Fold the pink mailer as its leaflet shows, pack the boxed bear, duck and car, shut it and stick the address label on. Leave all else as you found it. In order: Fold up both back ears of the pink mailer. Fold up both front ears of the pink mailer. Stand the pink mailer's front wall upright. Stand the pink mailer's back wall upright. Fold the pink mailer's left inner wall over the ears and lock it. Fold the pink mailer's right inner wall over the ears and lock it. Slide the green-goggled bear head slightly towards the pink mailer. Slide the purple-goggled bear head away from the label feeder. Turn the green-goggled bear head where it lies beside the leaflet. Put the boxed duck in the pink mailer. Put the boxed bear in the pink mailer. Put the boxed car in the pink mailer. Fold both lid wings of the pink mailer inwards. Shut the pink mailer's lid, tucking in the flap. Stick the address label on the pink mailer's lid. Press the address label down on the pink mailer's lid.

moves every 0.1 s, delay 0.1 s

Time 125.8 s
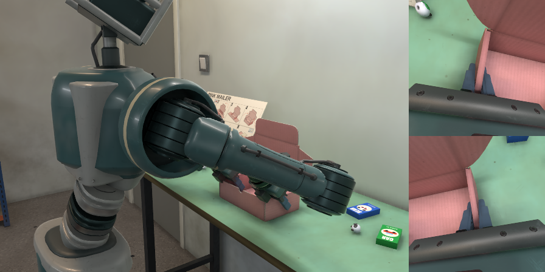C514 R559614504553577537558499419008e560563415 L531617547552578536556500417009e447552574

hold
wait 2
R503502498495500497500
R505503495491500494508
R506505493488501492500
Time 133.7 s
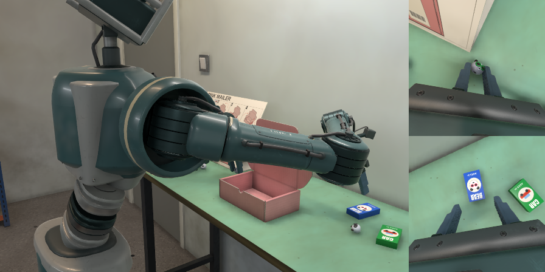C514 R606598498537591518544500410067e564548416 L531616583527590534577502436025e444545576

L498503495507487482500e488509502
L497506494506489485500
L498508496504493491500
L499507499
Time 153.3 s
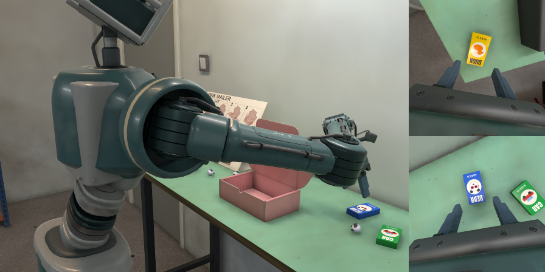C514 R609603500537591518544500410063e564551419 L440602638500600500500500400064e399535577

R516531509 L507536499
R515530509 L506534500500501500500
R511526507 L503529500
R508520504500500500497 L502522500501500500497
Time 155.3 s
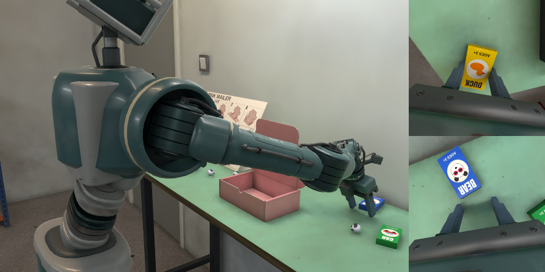C514 R616617505537590523554500416066e561557426 L443620638500600500499500400047e404540578

R501495500503483496500
R501495499503483496500e503498482
R502496501503485497500e503497489
R507499507501491498500
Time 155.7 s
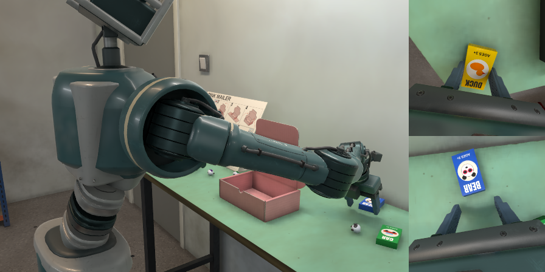C514 R616615504534587536572500431068e562557419 L443620638500600500499500400048e404540578

R511501513
R513503516500500500500
R515503514
R514505514
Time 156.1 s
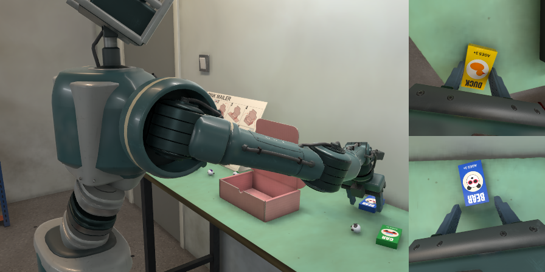C514 R622616510534587537574500433068e560556429 L443620638500600500499500400048e404540578

R512506512
R506505507
hold
hold
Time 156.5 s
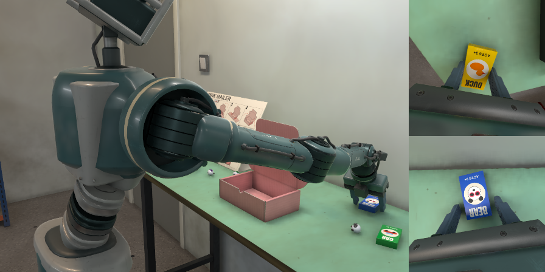C514 R625618514534586537574500433068e557556438 L443620638500600500499500400048e404540578

R500500500500500500497
hold
hold
R500500500500500500497
hold
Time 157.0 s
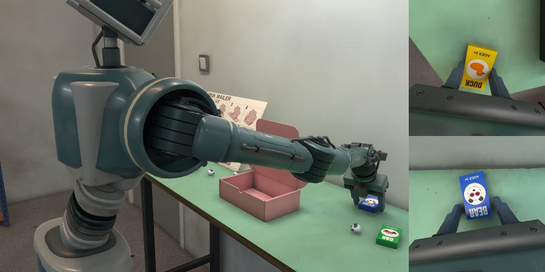C514 R625618514534586537574500433062e557556438 L443620638500600500499500400048e404540578

R500500500500500500497
hold
R500500500500500500497
hold
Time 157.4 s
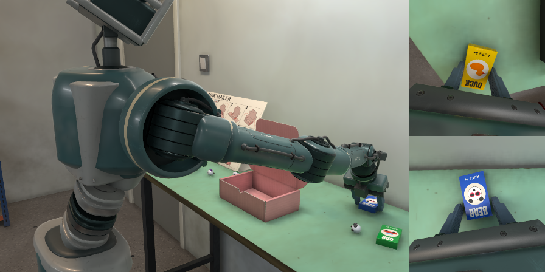C514 R625618514534586537574500433056e557556438 L443620638500600500499500400048e404540578

R500500500500500500497
hold
R500500500500500500497
hold
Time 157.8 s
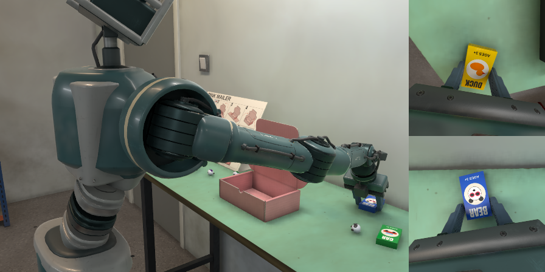C514 R625618514534586537574500433050e557556438 L443620638500600500499500400048e404540578

R500500500500500500497
hold
hold
R500500500500500500497
R501501500
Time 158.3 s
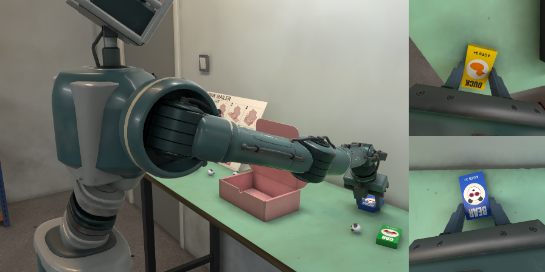C514 R625618514534586537574500433047e557556438 L443620638500600500499500400048e404540578

R501501500500500500496
R500501500500500500508
hold
hold
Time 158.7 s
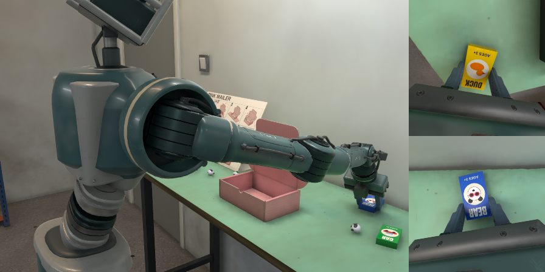C514 R625618514534586537574500433047e557556439 L443620638500600500499500400048e404540578

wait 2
R496488495500501500500 L500483500
R490474490 L500466500
R483465482500502500500 L500459499
R476465477500503500500 L500463499
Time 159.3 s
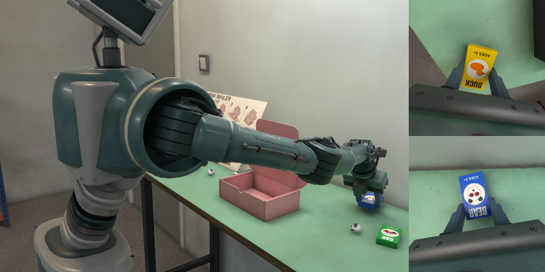C514 R622611511535586537573499432047e561554427 L443611638500600501499501400048e401537578

R470467472500504500500e509487446 L504465494499499500500e493487499
R464469466500506500500e506486448 L514461483499496500500
R457473462500508501500e501488448 L524460469500493500500
R453478462501508501500e497491452 L532467459500491500500
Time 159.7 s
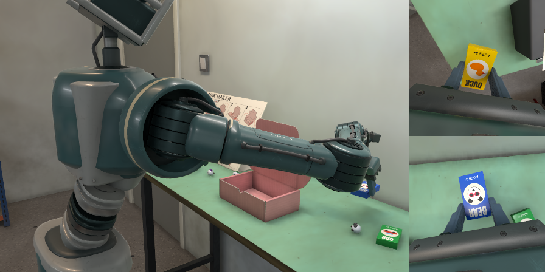C514 R609598497538586534568499427047e564549404 L447595634500600500503500400048e397532576

R449483465500507501500 L535473454499489500500
R445489468500506500500 L537476453499488500500
R442493474500505500500 L539478451499488500500
R439496481500505501500 L539482450499489500500
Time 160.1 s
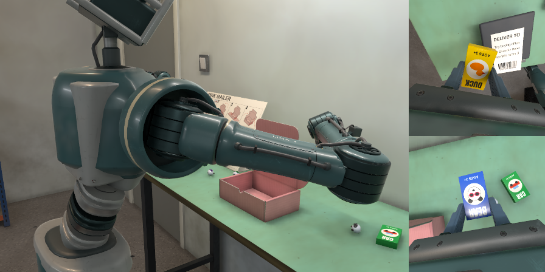C514 R587592482541586531560500420047e562547389 L462583615500600501519501402048e398530577

R439497496499504501500 L539489450499489500500
R441499515e507506529 L540499449499488500500e523495505
R446501533500501500500e510509549 L540509449499488500500e528496506
R455503546e507512564 L540515451500488500500e531499506
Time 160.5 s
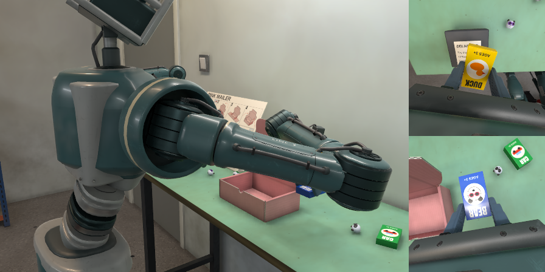C514 R562591482542586528557499418047e563550398 L479580594499600500535501406048e407529579

R463506555e501512570 L539518451500488500500e535502503
R473508559 L538519451500488500500e537503503
R479508557 L536518454499489499500e540503500
R485508546 L529515463499492499500
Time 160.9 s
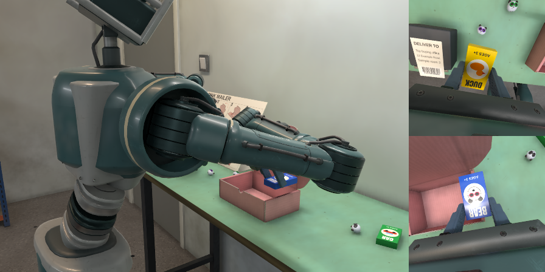C514 R547593504542586528556499417047e561554427 L496587573499600500551501414048e423529581

R491506531 L519509476500494499500
R497501515 L509503488
hold
hold
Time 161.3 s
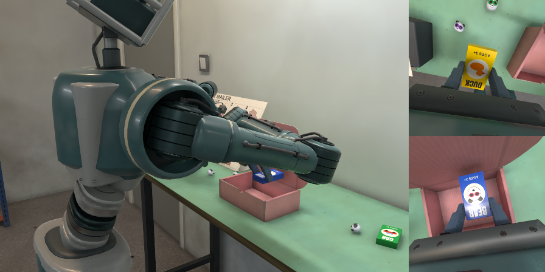C514 R544595515542586528556499417047e559556435 L503591565500600500557500418048e429530580

hold
hold
hold
L500500501
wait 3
